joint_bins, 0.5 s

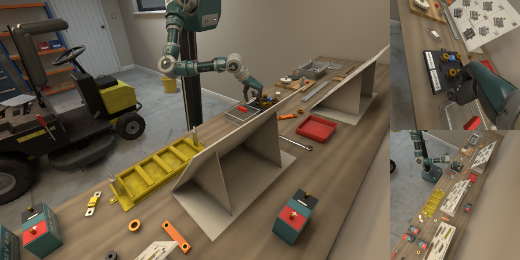R joints 20 35 -34 100 48 -60 -13, 513 -107 54, 0 0 -100, 72 70 0, 18, tips 15 23 124, 15 68 125, 7 44 74, -10 40 66, -21 39 60. Torso joints 810. Base. Camera 958 -868 488, -63 51 -58, 67 74 -8

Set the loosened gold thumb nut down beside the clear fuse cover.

137 112 120 120 115 125 135 49 128 128 128 128 128 128 128 128 128 128 128 128 128 128 128 128 128 128 128
